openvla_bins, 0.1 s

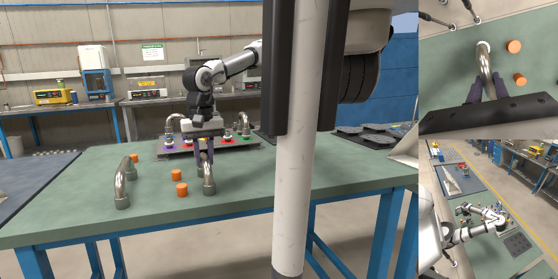R -14 60 643, 6 95 29, -98 11 -16, 25. Base. Camera 313, -6 -96 -29

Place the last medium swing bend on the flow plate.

125 120 132 128 132 129 33 128 128 128
